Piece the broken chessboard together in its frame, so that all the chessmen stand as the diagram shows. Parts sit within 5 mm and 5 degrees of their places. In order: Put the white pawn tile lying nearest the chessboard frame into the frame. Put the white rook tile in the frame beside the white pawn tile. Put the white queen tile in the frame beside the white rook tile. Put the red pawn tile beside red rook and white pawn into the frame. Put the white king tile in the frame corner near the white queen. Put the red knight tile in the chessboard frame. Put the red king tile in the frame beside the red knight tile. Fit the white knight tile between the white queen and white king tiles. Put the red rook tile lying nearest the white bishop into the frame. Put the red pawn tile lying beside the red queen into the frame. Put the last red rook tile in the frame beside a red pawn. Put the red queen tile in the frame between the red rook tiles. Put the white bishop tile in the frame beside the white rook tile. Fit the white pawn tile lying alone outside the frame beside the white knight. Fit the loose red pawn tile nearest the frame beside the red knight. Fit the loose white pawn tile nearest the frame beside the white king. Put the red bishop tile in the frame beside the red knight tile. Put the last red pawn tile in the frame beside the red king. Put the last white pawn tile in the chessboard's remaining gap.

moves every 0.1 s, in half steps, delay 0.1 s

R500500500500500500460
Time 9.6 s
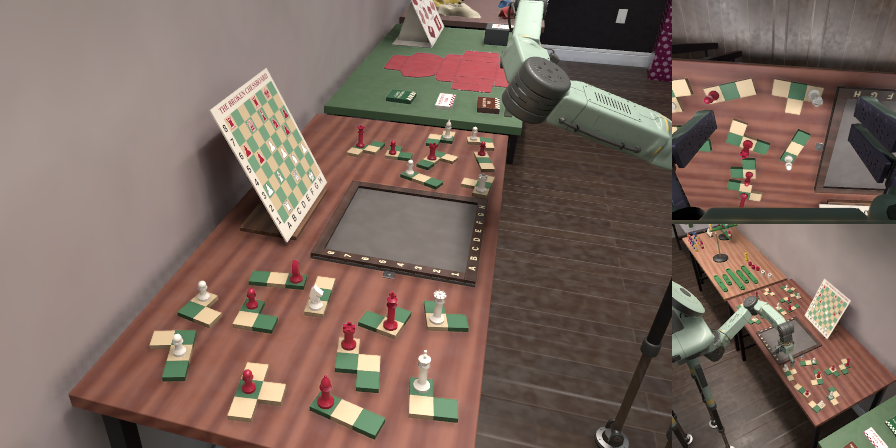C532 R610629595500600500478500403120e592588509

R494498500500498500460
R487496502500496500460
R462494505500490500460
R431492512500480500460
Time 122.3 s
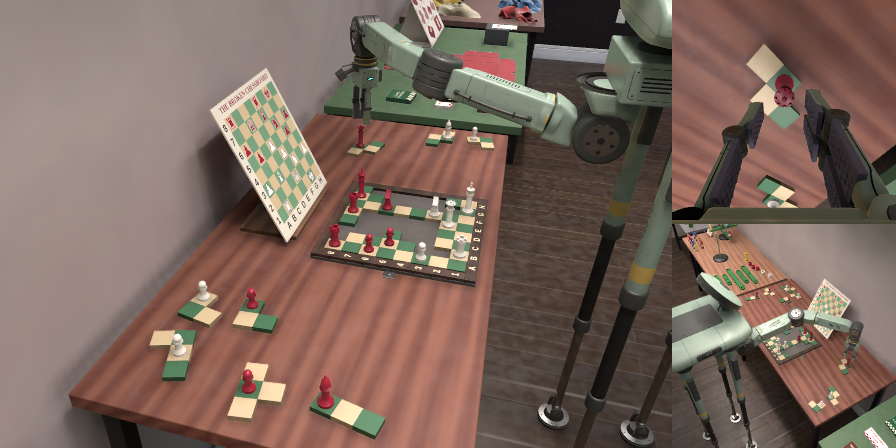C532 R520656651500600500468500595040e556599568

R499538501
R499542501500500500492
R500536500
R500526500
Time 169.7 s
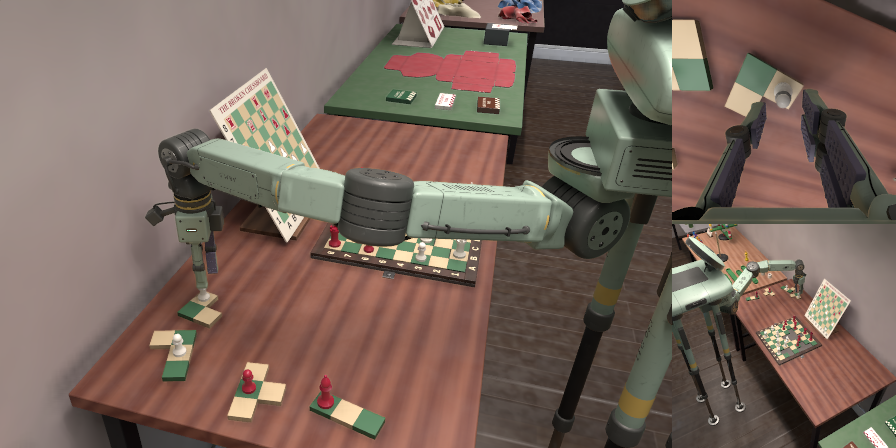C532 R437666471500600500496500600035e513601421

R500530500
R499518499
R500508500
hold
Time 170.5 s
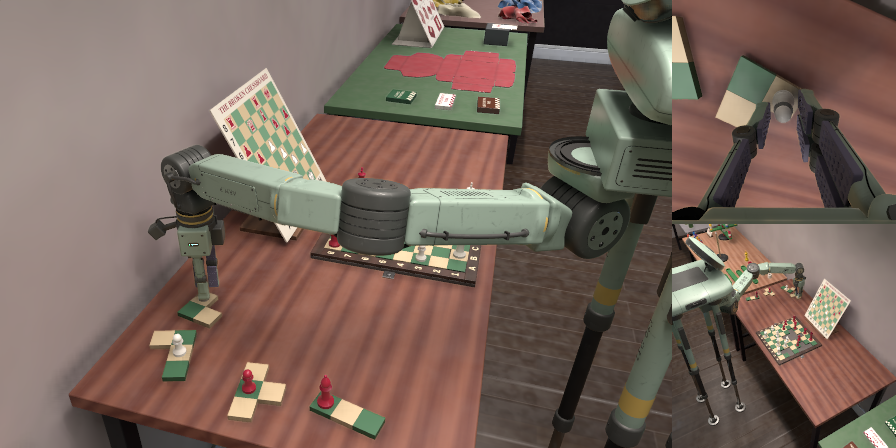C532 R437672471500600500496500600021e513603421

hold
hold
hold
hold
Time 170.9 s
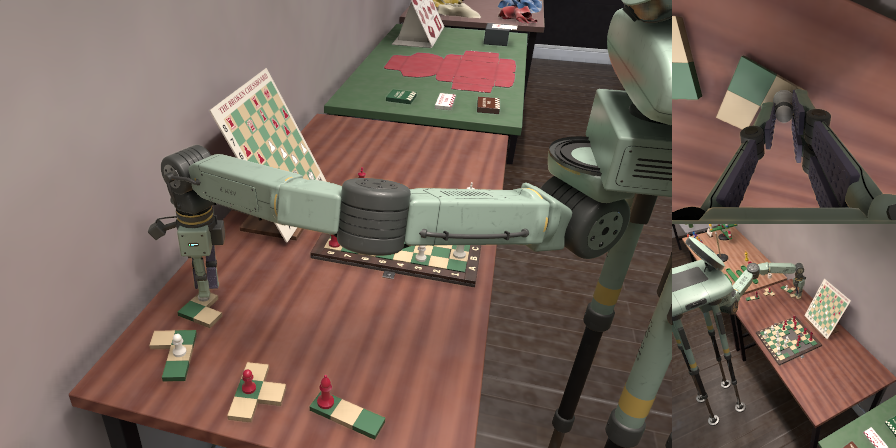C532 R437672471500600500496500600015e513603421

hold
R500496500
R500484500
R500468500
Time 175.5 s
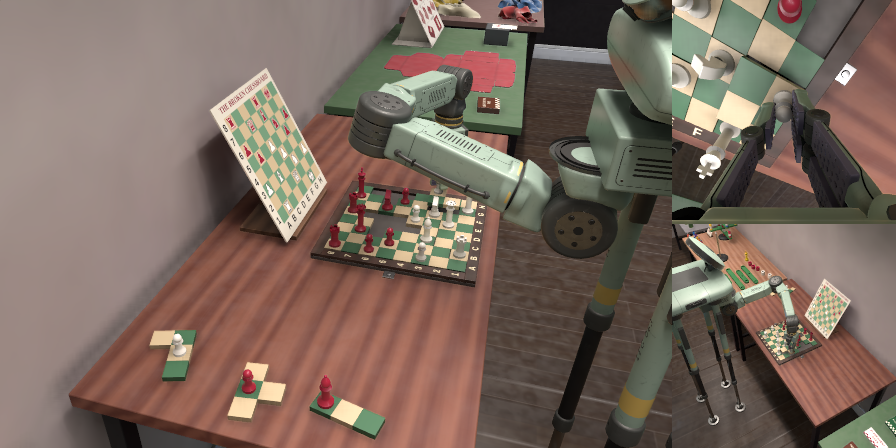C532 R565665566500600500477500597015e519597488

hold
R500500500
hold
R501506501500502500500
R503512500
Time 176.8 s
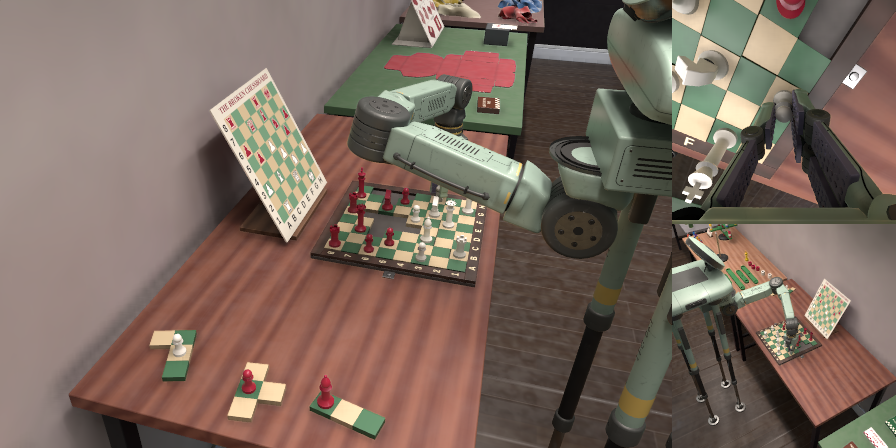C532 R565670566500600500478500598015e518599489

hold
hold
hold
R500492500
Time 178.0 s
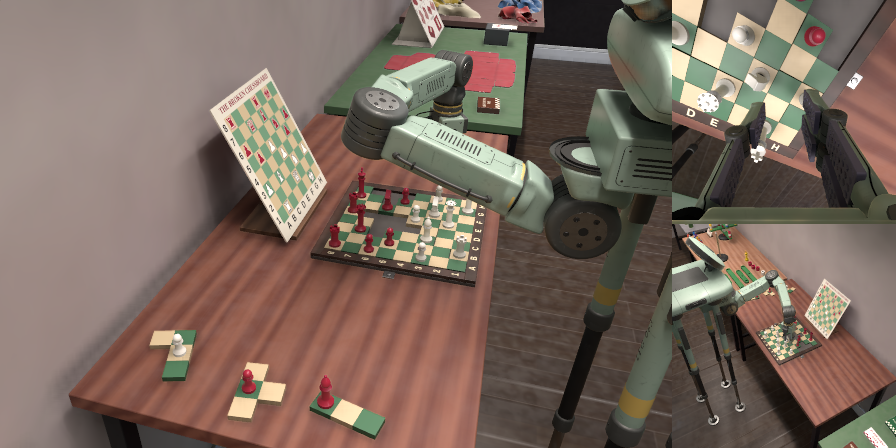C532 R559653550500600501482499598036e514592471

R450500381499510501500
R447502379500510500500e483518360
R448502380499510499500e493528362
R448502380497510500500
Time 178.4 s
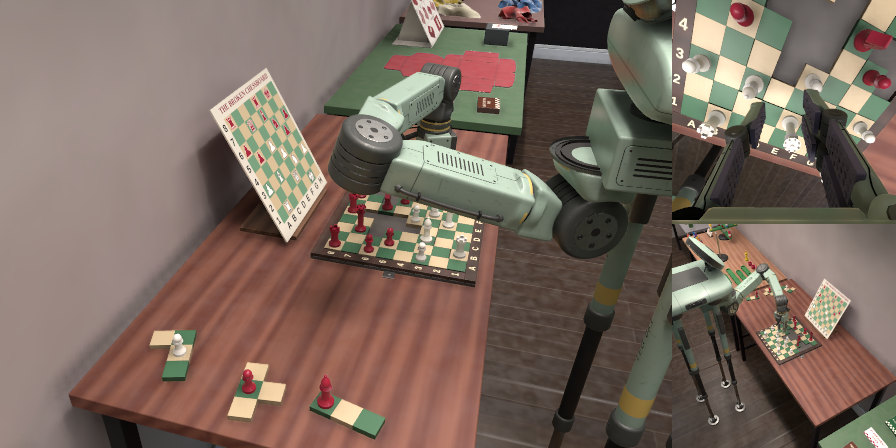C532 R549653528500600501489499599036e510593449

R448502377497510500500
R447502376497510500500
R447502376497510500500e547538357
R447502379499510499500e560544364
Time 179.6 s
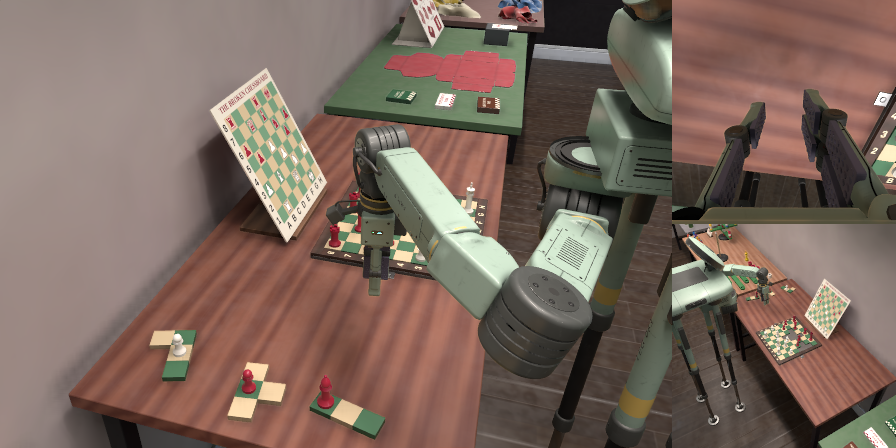C532 R515654446500600501512499599036e559606368

R448510380499510501500
R448514383500510500500
R447514381497510500500
R454512394497508500500
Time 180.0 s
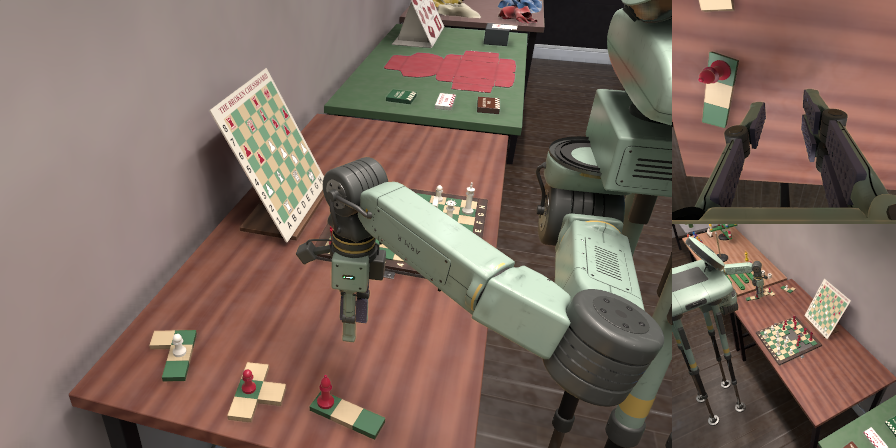C532 R504656420500600501520499598036e572609363

R460510411499506501500
R473508439499504501500
R486504471499504501500
R494502492
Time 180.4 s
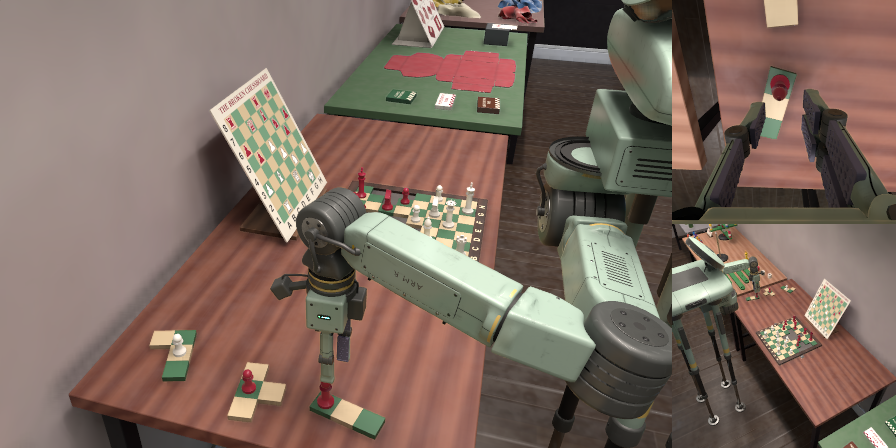C532 R498658406500600500524500597036e575611361

hold
R499500501
hold
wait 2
R500514500
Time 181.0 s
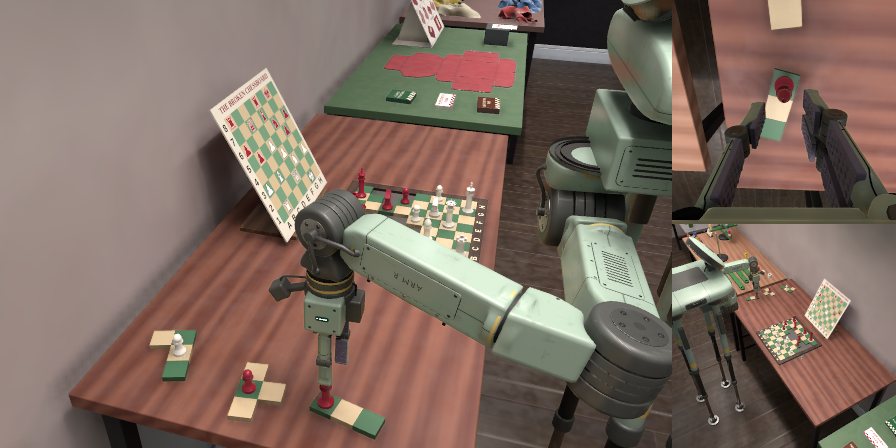C532 R498658406500600500524500597036e575611361

R500530500
R499542501
R499546501500500500492
R500538500
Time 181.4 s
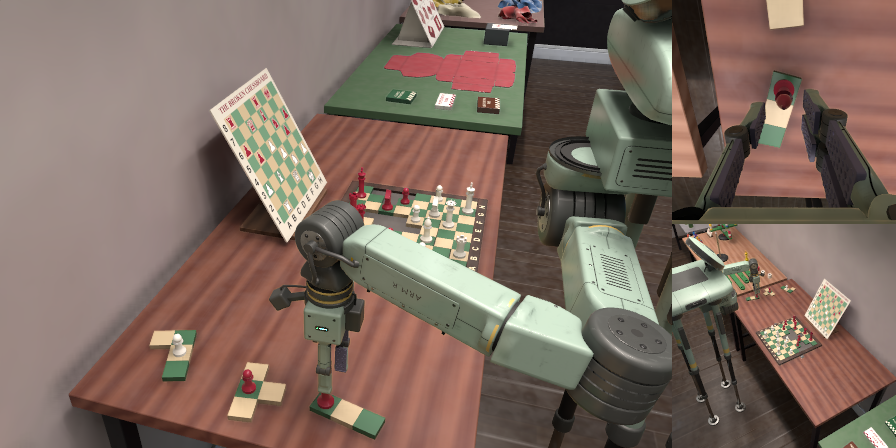C532 R498663406500600500524500597036e575614361

R500528500
R500514500
hold
hold
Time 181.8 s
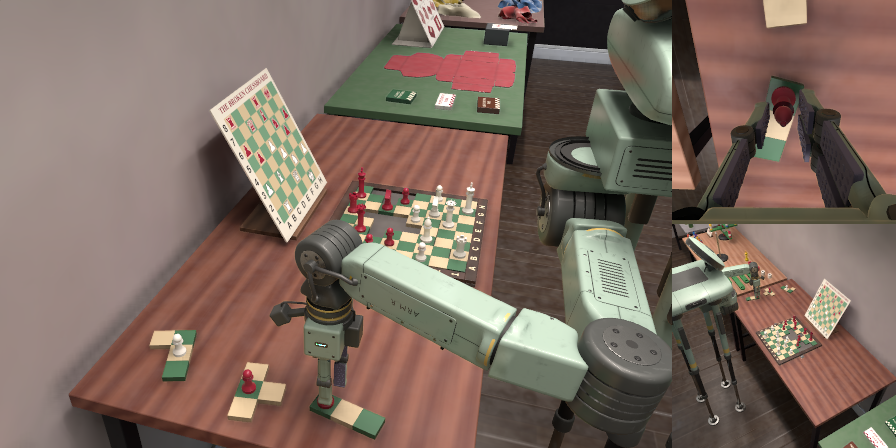C532 R497670406500600500524500597028e576617361

R500500500500500500472
hold
hold
hold
hold
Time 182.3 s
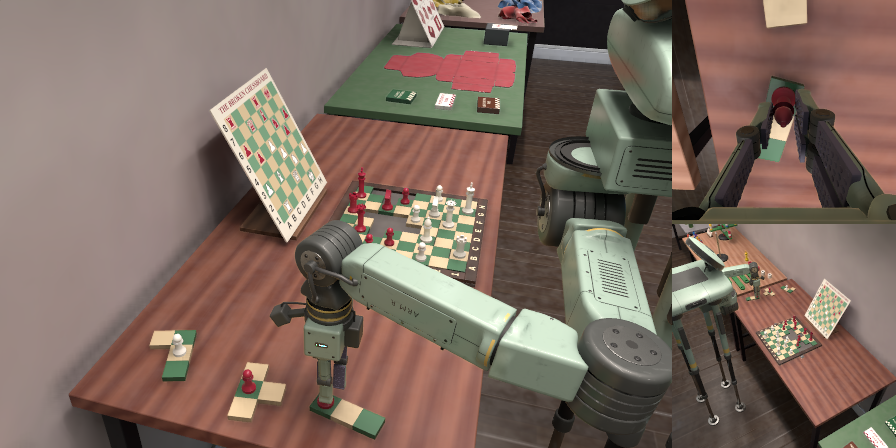C532 R497670406500600500524500597018e576617361

hold
hold
hold
R500498500
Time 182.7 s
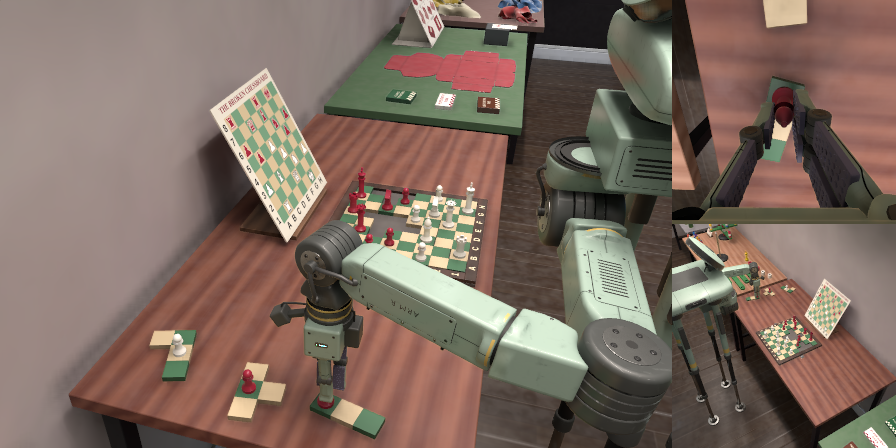C532 R497670406500600500524500597017e576617361

R500488500
R500474500
R500458500
R500450500
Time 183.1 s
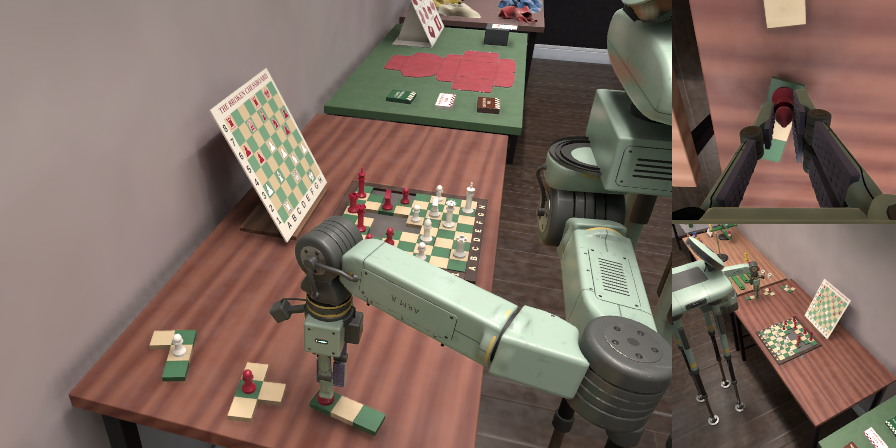C532 R497666406500600500524500597016e575614361

R500454500e494482503
R500466500
R500484500
hold
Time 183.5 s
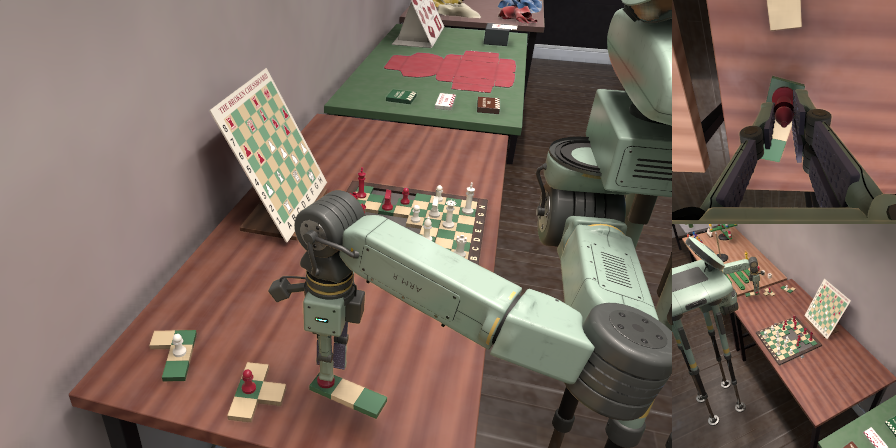C532 R497657406499600500524500597016e575611362

hold
R502498507
R503492520
R509478549500498500500e485454510
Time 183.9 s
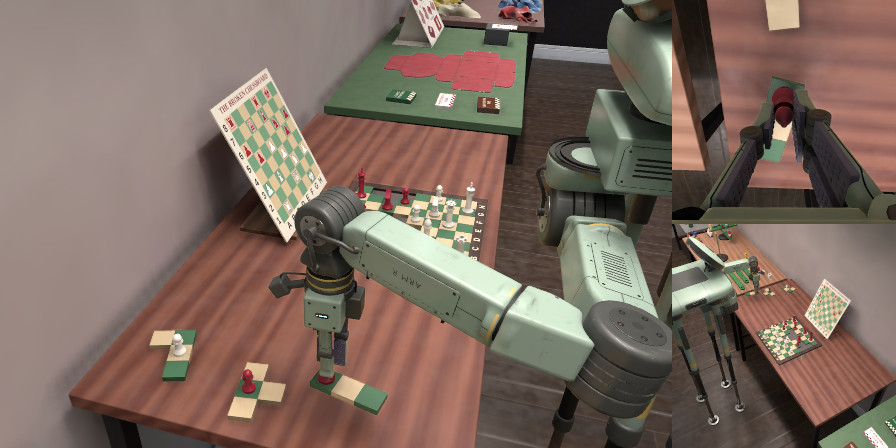C532 R498657408500600500524500597016e574610362

R512466580500496500500e474436516
R519454606500496500500
R519450620500494500500
R519452628500494500500
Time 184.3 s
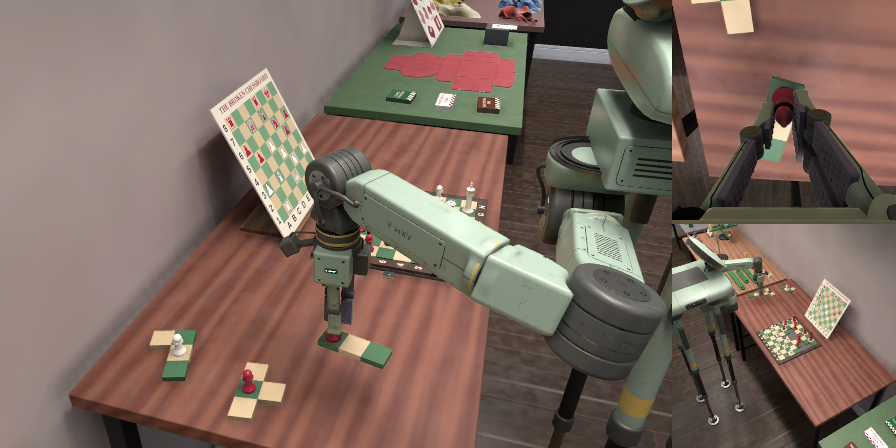C532 R501648429499600499521501598016e566598367

R521458627501494499500
R522470628503494500500
R521484630503494500500e415482558
R519494628e413488566
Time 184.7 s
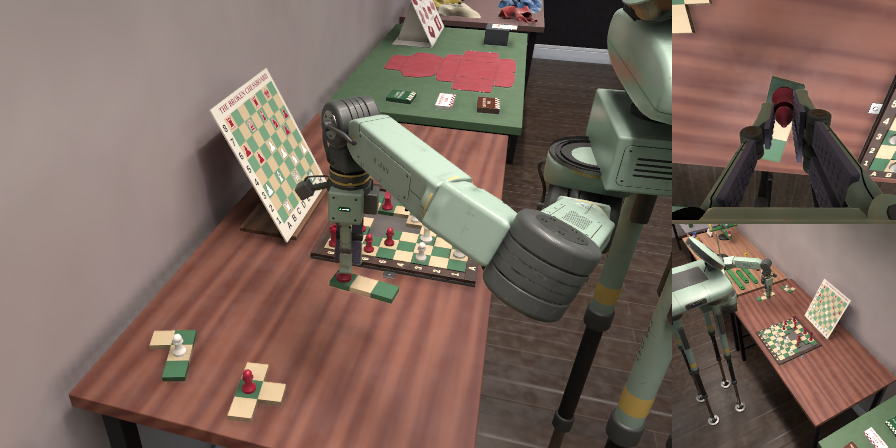C532 R506641456499600499516501599016e549590378

R521500630501496499500e416478578
R522500625500494500500e425474583
R522498628501494501500e422486594
R519500628503494500500e422502600
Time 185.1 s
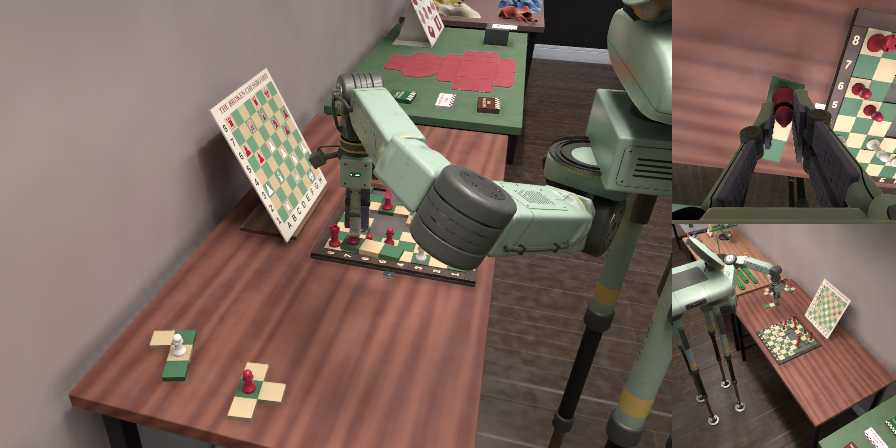C532 R510641484500600499513501599016e531585397

R518500627503494500500e424518607
R519500628501494501500e434510617
R521500624501494501500
R519500625
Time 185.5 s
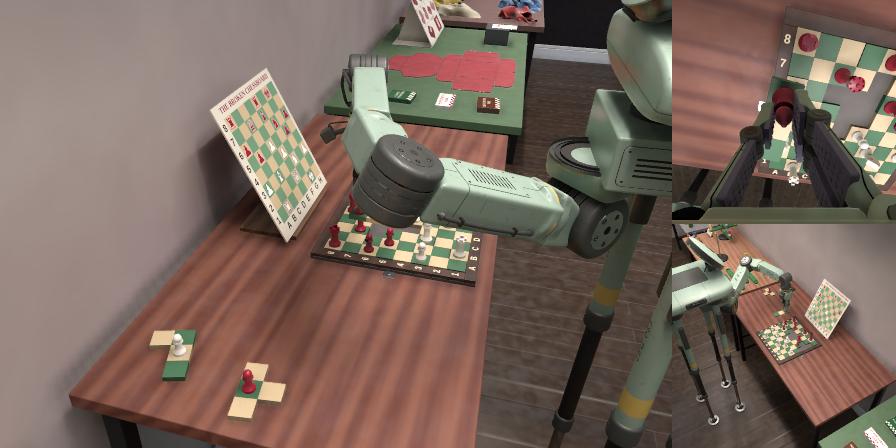C532 R515641512500600499508501600016e517586422

R519502628503496500500e467510626
R519512625503494500500e470532625
R519528620500494500500e481530619
R514554599501496501500e489530599
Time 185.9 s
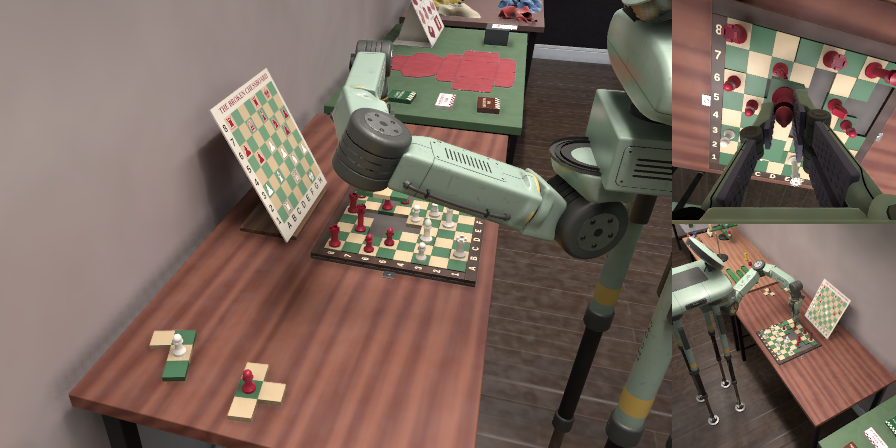C532 R519644539500600499504501600016e512589449

R508574571
R503578538503498500500
R499574516
R499550501
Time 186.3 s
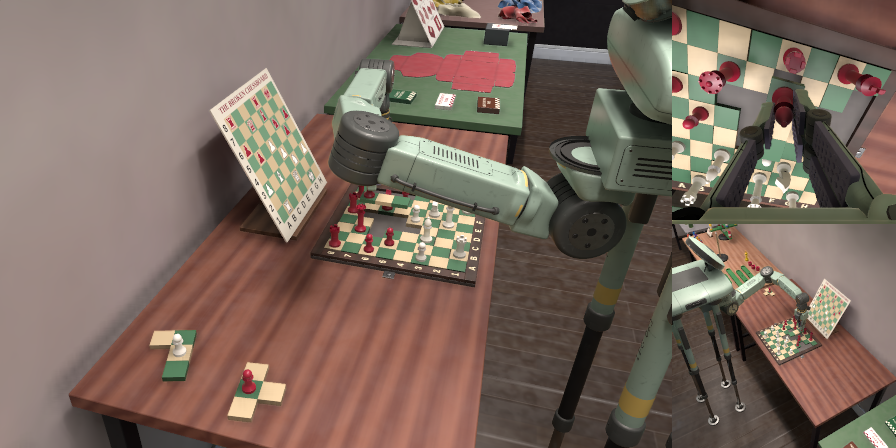C532 R521659549500600500503500600016e510596459

R499526499
R499508499
hold
hold
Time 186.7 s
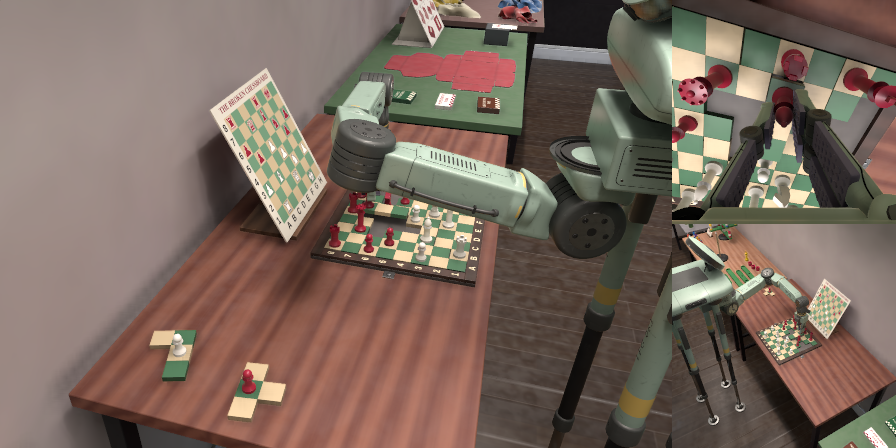C532 R521663549500600500503500600016e510598459

hold
R499506499
R499512499
R500518500
R500520500
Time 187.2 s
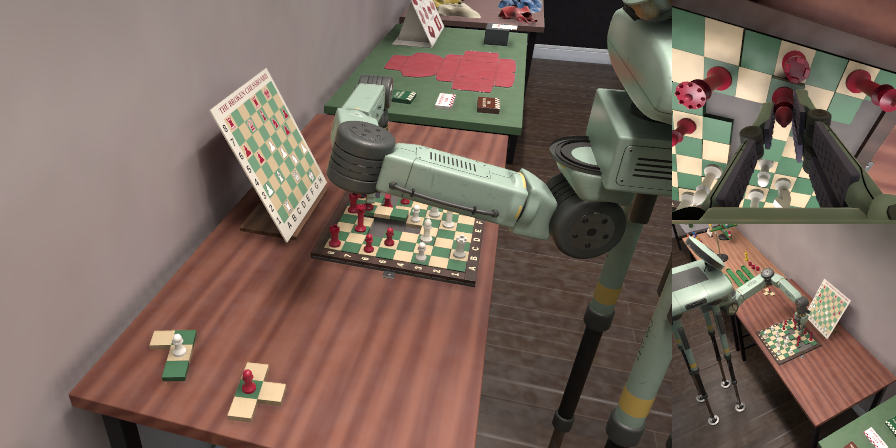C532 R521665549500600500503500600016e509599459

R501518501
R501512501
hold
hold
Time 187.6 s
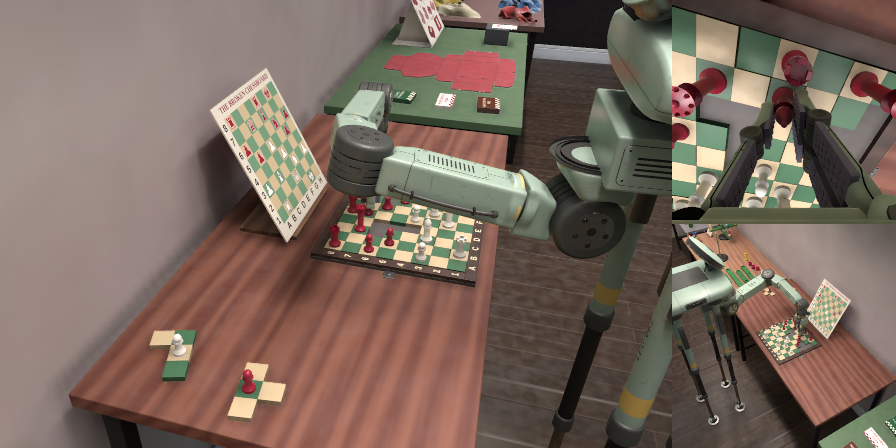C532 R521668549500600500503500600016e509600459

R500500500500500500510
hold
hold
hold
hold
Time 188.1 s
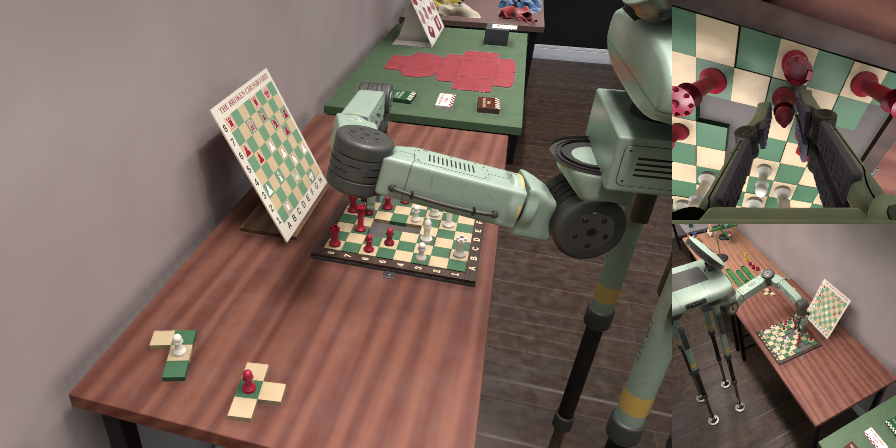C532 R521668549500600500503500600027e509600459

R500494500
R500484500
R500460500
R499438499
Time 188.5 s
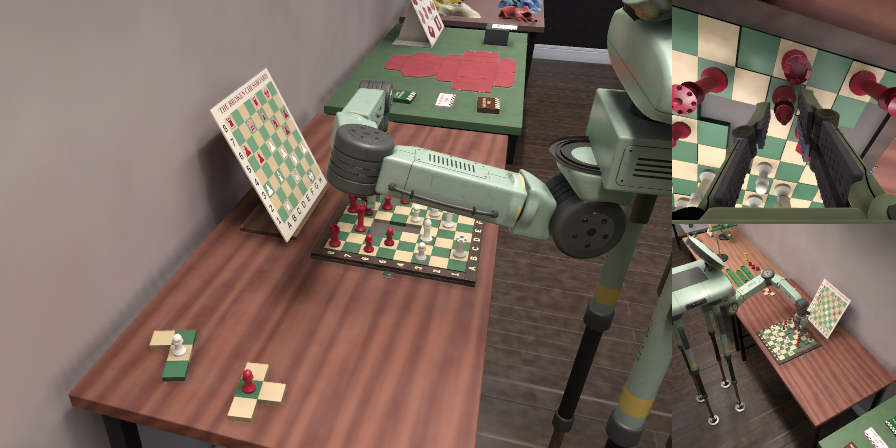C532 R521665549500600500503500600027e510598459

R496424493
R492422482500502500508
R483438454500504500500
R472460427499506499500
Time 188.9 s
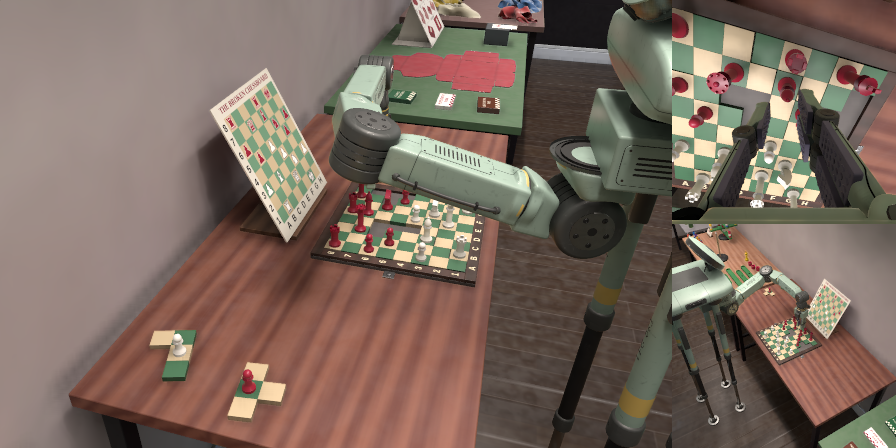C532 R520649546500600501504499600029e511591453

R460482405499506499500e500504407
R454494391500508500500
R453500381500510500500
R454500383499510499500
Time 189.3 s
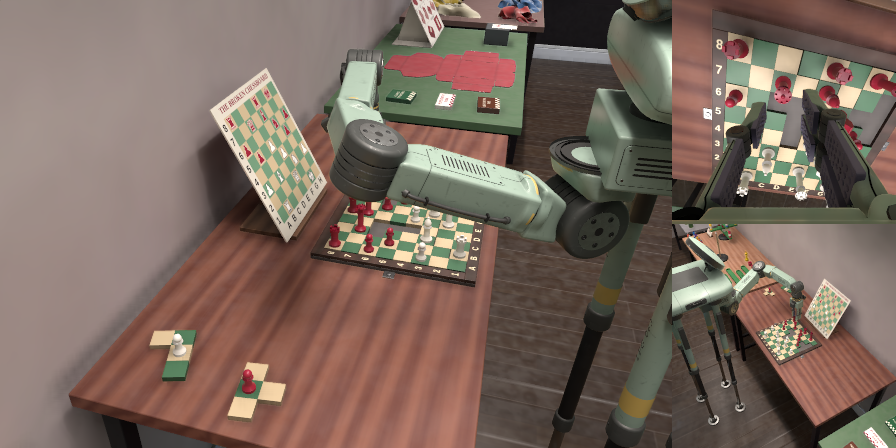C532 R511646524500600501509499600035e512592431

R453502381497510500500
R453502384497508500500
R453500387500508500500e537522405
R451500383500510500500e541526410
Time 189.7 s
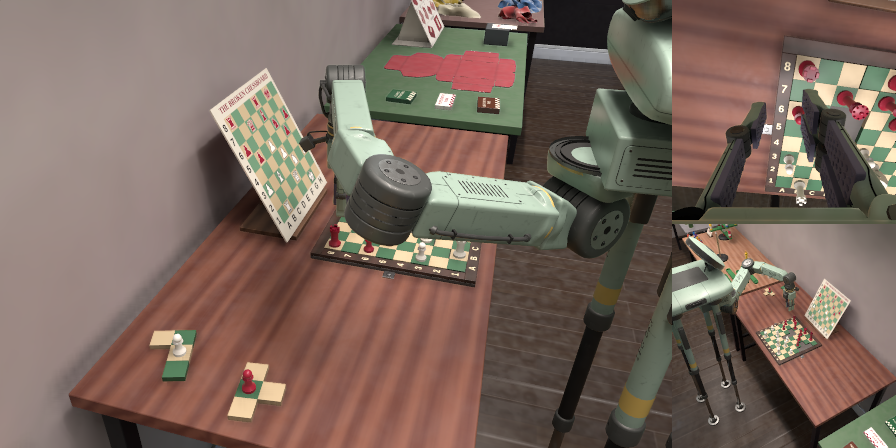C532 R501646499500600500516500599035e520596408

R453502381497510500500e544522418
R453500384497510500500
R451500383499508501500
R453502381500508500500e559492435
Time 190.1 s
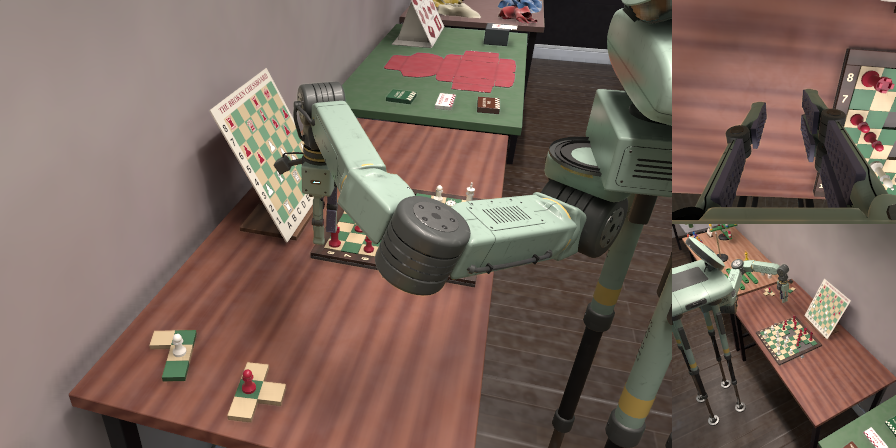C532 R491646474500600500524500597035e530600391

R454506385499510499500e555484447
R453510384497510500500
R453526381499510501500
R453540381500508500500
